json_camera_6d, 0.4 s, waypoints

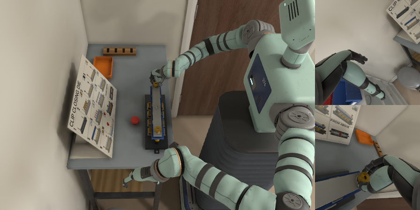R -7 -107 1422, -5 62 78, -62 -63 46, 24, tips 14 20 104, 21 57 106, 5 57 105. L -50 251 907, -5 61 79, 100 1 6, 81, tips 13 10 103, 18 -89 104, 3 -90 105. Base. Camera 1195, 5 -61 -79
{"right": {"position": [-0.007, -0.107, 1.422], "rotation": [-0.779, 0.468, -0.418, -0.625, -0.631, 0.459], "gripper": 0.024, "thumb": [0.014, 0.020, 0.104], "index": [0.021, 0.057, 0.106], "middle": [0.005, 0.057, 0.105]}, "left": {"position": [-0.050, 0.251, 0.907], "rotation": [-0.031, -0.790, 0.612, 0.998, 0.006, 0.058], "gripper": 0.081, "thumb": [0.013, 0.010, 0.103], "index": [0.018, -0.089, 0.104], "middle": [0.003, -0.090, 0.105]}, "base": [0.000, 0.000, 0.000]}

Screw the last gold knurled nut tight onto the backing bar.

{"right": {"position": [-0.007, -0.107, 1.423], "rotation": [-0.212, 0.763, -0.610, -0.976, -0.194, 0.097], "gripper": 0.036, "thumb": [0.013, 0.014, 0.104], "index": [0.021, 0.064, 0.106], "middle": [0.005, 0.063, 0.105]}, "left": {"position": [-0.050, 0.250, 0.908], "rotation": [-0.031, -0.790, 0.612, 0.998, 0.005, 0.058], "gripper": 0.081, "thumb": [0.013, 0.010, 0.103], "index": [0.018, -0.089, 0.104], "middle": [0.003, -0.090, 0.105]}, "base": [0.000, 0.000, 0.000]}
